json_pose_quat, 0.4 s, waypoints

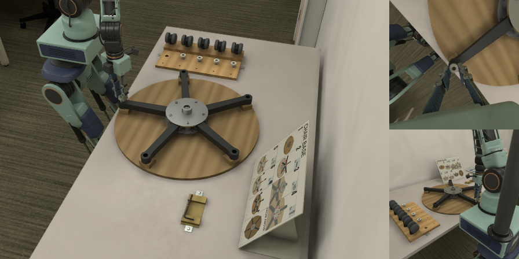R 271 -198 89, 0 0 -100, 92 -40 0, 24. Base. Camera 848 -1335 1116, -17 69 -70, 97 25 1
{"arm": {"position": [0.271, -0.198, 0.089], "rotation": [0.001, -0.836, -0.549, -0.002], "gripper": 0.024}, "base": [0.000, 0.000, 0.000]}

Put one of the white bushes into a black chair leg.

{"arm": {"position": [0.271, -0.198, 0.068], "rotation": [0.001, -0.836, -0.549, -0.001], "gripper": 0.012}}
